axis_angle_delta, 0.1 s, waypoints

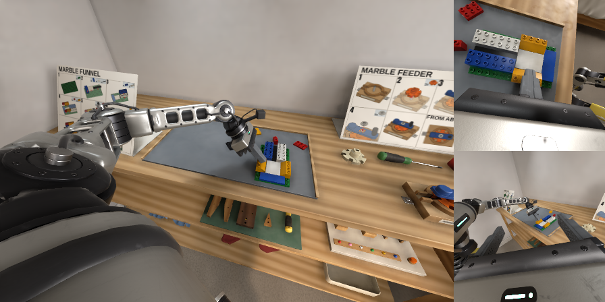R 369 -213 1134, 18 98 -9, 98 -18 1, 110. L 490 253 853, 31 -58 -75, -89 -46 -1, 0. Base. Head 43 40. Camera 101 57 1239, 56 52 -64, 68 -74 0

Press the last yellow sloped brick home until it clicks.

right position: 0.1 0.1 0.0; rotation: -0.40 0.92 0.03 0.1
left position: -0.3 -0.1 -1.8; rotation: 0.15 0.90 0.40 0.8
base: 0.0 0.0 0.0
head: -0.1 0.0
